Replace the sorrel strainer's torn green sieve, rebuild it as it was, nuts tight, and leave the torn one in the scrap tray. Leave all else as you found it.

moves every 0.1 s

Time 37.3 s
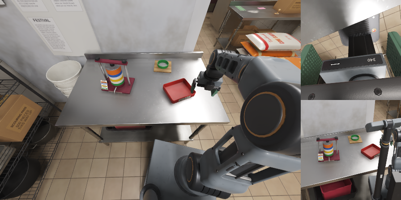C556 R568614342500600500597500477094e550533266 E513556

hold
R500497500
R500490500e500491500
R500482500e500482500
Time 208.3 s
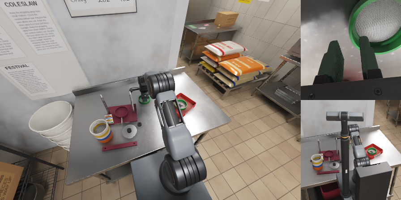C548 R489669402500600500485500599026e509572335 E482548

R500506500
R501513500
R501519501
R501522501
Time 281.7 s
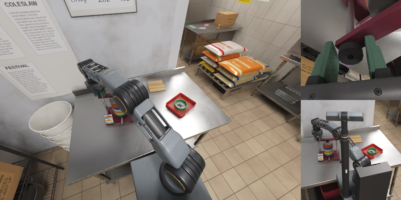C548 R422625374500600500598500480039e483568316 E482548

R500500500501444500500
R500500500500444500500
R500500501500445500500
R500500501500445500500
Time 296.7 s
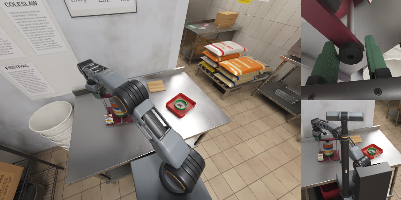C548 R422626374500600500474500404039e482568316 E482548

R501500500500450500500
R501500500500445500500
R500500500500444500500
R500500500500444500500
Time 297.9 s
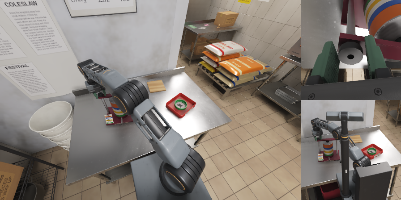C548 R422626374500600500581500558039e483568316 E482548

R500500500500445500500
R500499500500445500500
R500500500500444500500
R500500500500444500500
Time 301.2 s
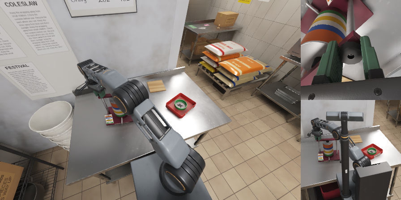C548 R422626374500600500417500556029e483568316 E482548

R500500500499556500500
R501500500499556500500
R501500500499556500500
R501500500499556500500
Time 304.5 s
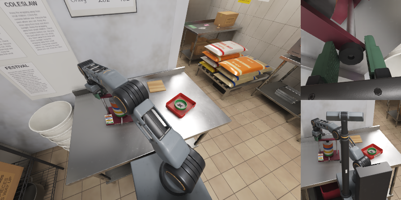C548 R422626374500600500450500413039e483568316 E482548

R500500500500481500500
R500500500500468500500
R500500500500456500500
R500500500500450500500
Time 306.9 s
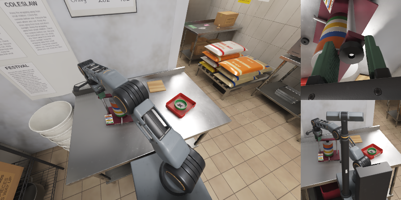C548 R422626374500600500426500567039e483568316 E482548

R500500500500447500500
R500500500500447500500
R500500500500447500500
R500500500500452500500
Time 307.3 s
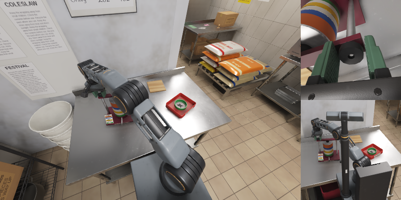C548 R422626374500600500400500495039e482568316 E482548

R500500500501461500500
R500500500500475501500
R500499500500489501500
hold
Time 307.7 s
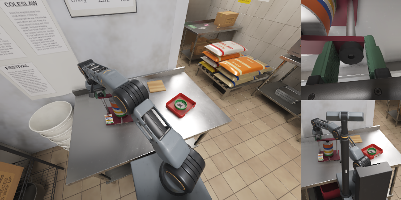C548 R422626374500600500407500464039e483568316 E482548

R500500500
R500501500500500500461
hold
hold
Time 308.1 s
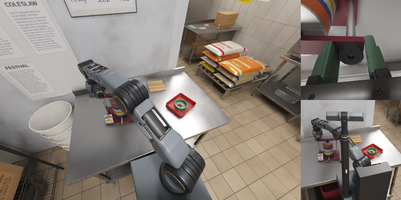C548 R422626374500600500407500464039e483568316 E482548

hold
hold
hold
hold
hold
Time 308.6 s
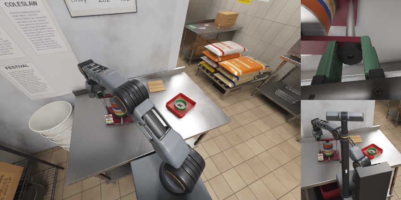C548 R422626374500600500407500464029e483568316 E482548

R501499500500507500500
R500499500500518500500
R500499500500531499500
R500499500500543500500
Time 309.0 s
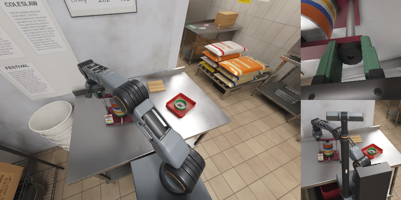C548 R422626374500600500401500489029e482568316 E482548

R500500500500550500500
R501500500500551500500
R501500500499552500500
R501500500499552500500
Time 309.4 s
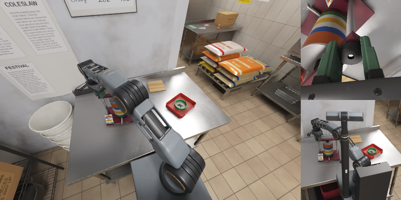C548 R422626374500600500420500560029e483568316 E482548

R501500500500552500500
R501500500500552500500
R501500500499552500500
R501500500499551500500
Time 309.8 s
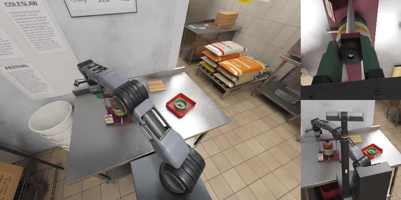C548 R422626374500600500485500599028e483568316 E482548

R501500500500552500500
R501500500500552501500
R501500500500552501500
R501500500499552500500
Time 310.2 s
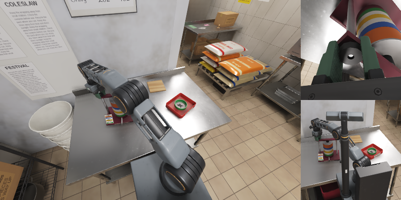C548 R422626374500600500558500582029e483568316 E482548

R501500500499553500500
R501500500499553500500
R501500500499552500500
R501500500499552501500
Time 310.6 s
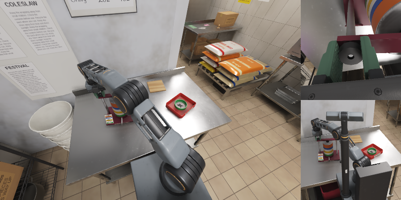C548 R422626374501600500598499517028e483568316 E482548

R501500500499552501500
R500500500500553501500
R500500500500548500500
R500500500500539500500
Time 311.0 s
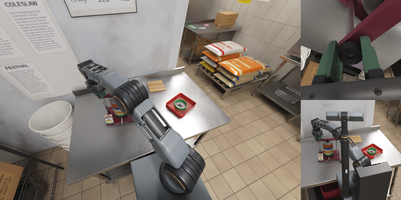C548 R422626374500600500585500448029e482568316 E482548

R501500500500527500500
hold
R501500500500506500500
hold
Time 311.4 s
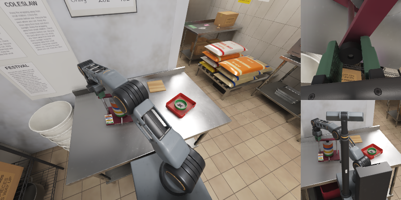C548 R422626374500600500572500431029e483568316 E482548

hold
R501500500500503500515
hold
hold
hold
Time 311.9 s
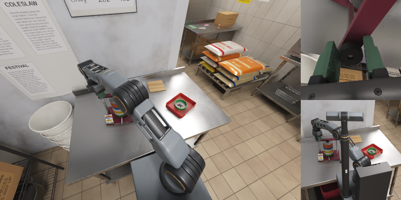C548 R422626374500600500571500430040e483568316 E482548

hold
hold
hold
hold
R500494500
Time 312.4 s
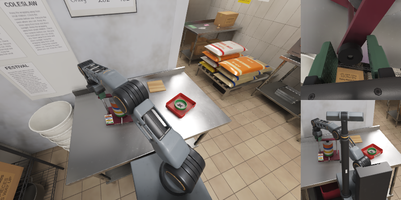C548 R422626374500600500570500429044e483568316 E482548

R500487500500500500504
R503484497500498500500
R508486493500495500500
R519490485500491500500
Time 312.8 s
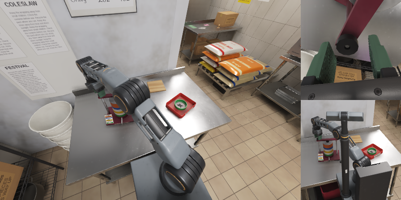C548 R423621372500600500573500431048e484565314 E482548

R529496478500487500500
R537504473500484500500
R539513473499482500500
R539521476499482500500
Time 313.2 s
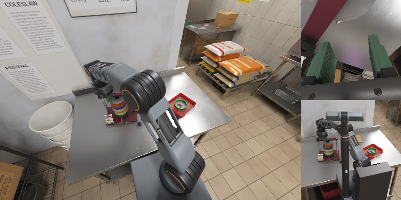C548 R437622362500600500586500449048e496550304 E482548

R539528480500482500500
R537533484500482499500
R535537486500481499500
R533540491500482500500
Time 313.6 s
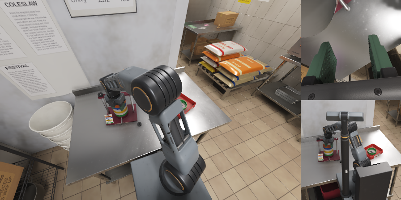C548 R453636354500600500597500475048e503544300 E482548

R532541494500482500500
R530543497500482499500
R529544499500481499500
R529544500500482500500
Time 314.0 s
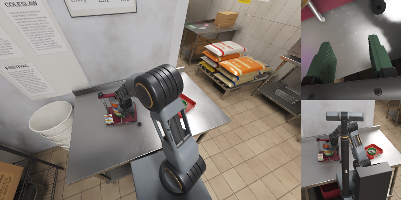C548 R466654352500600500600500502048e504546304 E482548

R528542501500482500500
R527540502500483500500
R524536503500485500500
R517527502500489500500
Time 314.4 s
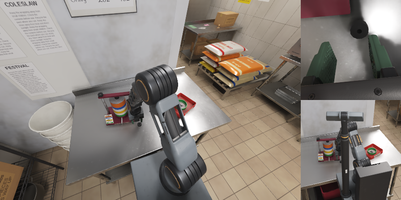C548 R478671353499600500596501527048e503551313 E482548

R509517501501493499500
R503508500501496499500
R501502500500499500500
hold
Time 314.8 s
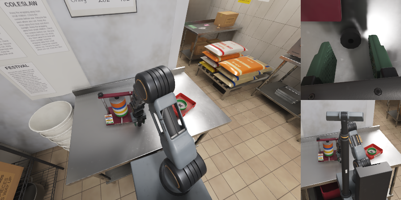C548 R480676353500600500594500534048e503554316 E482548

hold
R500504500
R500509500
R500513500
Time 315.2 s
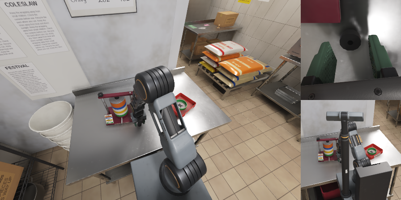C548 R480678353500600500594500533048e502555317 E482548

R500515500
R500514500
R500511500
R500505500
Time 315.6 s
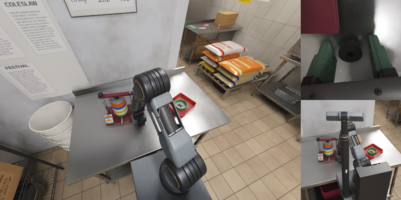C548 R480684353500600500594500533048e500558320 E482548

hold
hold
R500500500500500500460
R500500500500500500460
R500500500500500500460
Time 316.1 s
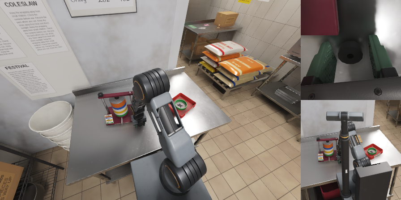C548 R480684353500600500594500533045e500559320 E482548

R500500500500500500460
R500500500500500500464
hold
hold
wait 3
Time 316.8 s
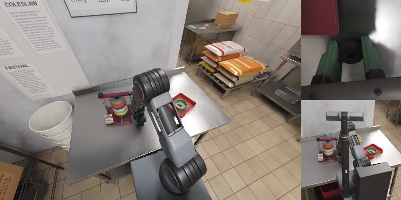C548 R480684353500600500594500533030e500559320 E482548

R500493500
R500485501500498500500
R498474504500492500500
R496465507500486500500
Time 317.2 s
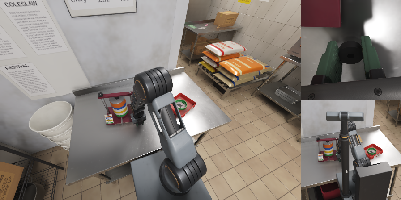C548 R480678354500600500592500538030e502555317 E482548

R494459509500482500500
R494457510500481500500
R494457510500481500500
R494456510500481500500
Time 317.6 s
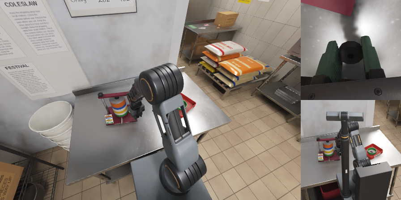C548 R477660358500600500579500562030e507548309 E482548

R494456509500481500500
R494456510500481500500
R494456510500481500500
R494458510500481499500
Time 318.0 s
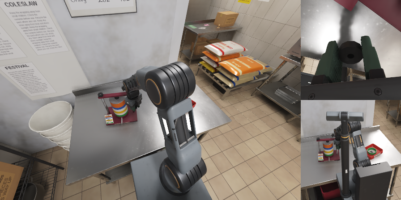C548 R475641362500600500558500582030e511543302 E482548

R493458512500481499500
R492458515500481500500
R491463521500481500500
R490470527500481500500
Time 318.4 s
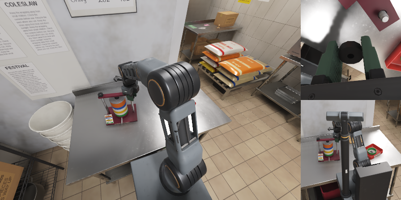C548 R472623369500600500532500595030e512542301 E482548

R488484531500482500500
R489497530500485500500
R493507520500490500500
R497511508
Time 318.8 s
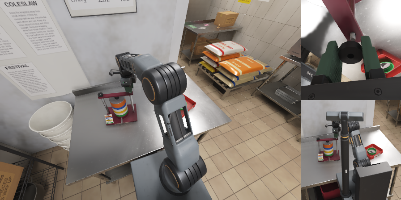C548 R468620380501600499511501599030e508548309 E482548

R499507501501499501500
hold
R500500500500500500500
hold
R500501500
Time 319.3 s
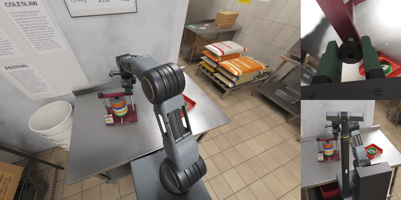C548 R467622381500600500510500600030e507548310 E482548

R500504500
R500506500
R500507500
R500507500
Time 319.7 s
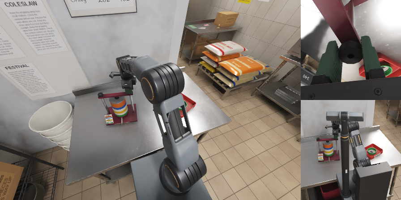C548 R467623381500600500510500600030e507549310 E482548

R501505500
hold
hold
R501501500500511500500
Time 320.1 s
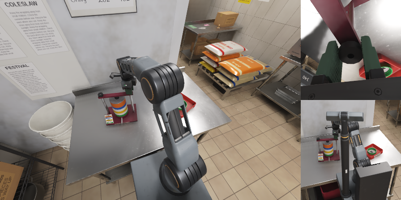C548 R467625381500600500511500599030e507549311 E482548

R500501500500525500500
R500502500500538500500
R500502500500547500500
R500502500500551500500
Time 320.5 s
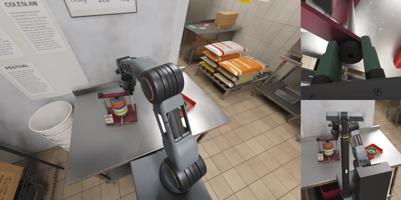C548 R467625381500600500565500576030e507549311 E482548

R501502500499551500500
R501502500499552500500
R501502500500553500500
R501502501500552500500
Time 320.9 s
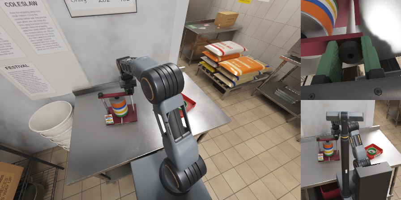C548 R467625381500600500599500510030e507549311 E482548

R501502501499552500500
R501502501499553500500
R501502501500552500500
R501502500500553500500
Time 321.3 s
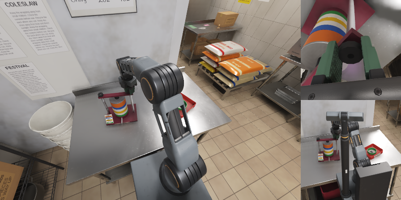C548 R467625381500600500579500439030e507549311 E482548

R501502500500553500500
R501502500500552500500
R501502500499552500500
R501502500499552500500
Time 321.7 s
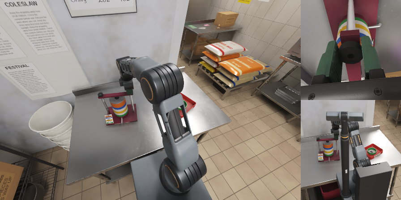C548 R467625381500600500514500401030e507549311 E482548

R501502500500553500500
R501502500500553500500
R501502500499550500500
R501502500499542500500
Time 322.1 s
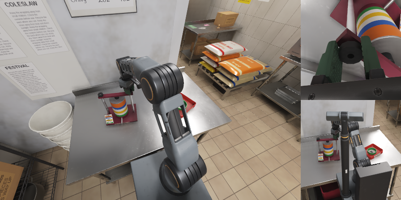C548 R467625381500600500444500417030e507549311 E482548

R501502500500532500500
R501502500500519500500
hold
hold
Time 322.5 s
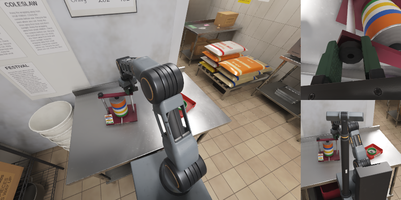C548 R467625381500600500427501432030e507549311 E482548

R501502500499500500510
R501502500499500500509
hold
hold
